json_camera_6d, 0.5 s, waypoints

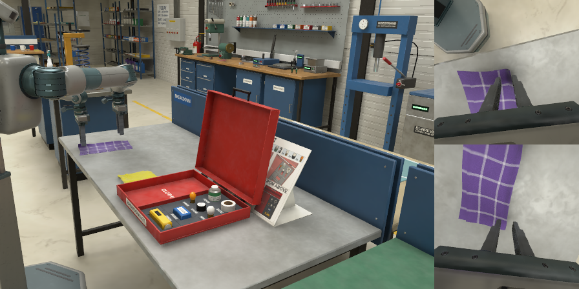R -562 -73 2233, -2 95 31, -51 -28 82, 29. L -747 -9 2134, -2 95 30, -46 -28 84, 28. Base. Camera 1513, 2 -95 -31
{"right": {"position": [-0.562, -0.073, 2.233], "rotation": [-0.862, 0.147, -0.485, -0.507, -0.279, 0.816], "gripper": 0.029}, "left": {"position": [-0.747, -0.009, 2.134], "rotation": [-0.886, 0.123, -0.446, -0.462, -0.279, 0.842], "gripper": 0.028}, "base": [0.000, 0.000, 0.000]}

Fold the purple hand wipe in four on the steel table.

{"right": {"position": [-0.572, -0.061, 2.163], "rotation": [-0.384, 0.377, -0.843, -0.923, -0.180, 0.340], "gripper": 0.042}, "left": {"position": [-0.746, -0.009, 2.134], "rotation": [-0.886, 0.132, -0.444, -0.463, -0.282, 0.841], "gripper": 0.028}, "base": [0.000, 0.000, 0.001]}
